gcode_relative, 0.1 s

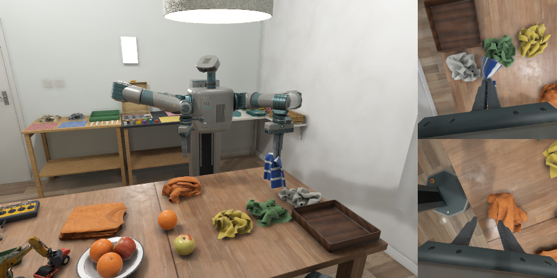R 427 -260 189, 0 0 -100, 87 -50 0, 60. L 731 116 248, 1 1 -100, 0 -100 -1, 4. Base. Camera 1726 -534 712, -91 28 -32, 29 96 0

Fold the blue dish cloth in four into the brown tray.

T1 G91 G1 X0.4 Y0.0 Z-0.2
T2 G91 G1 X0.4 Y0.0 Z-0.4 A0.0 B0.0 C0.0 S5.9
M100 (base) 12.3 -3.3 0.0
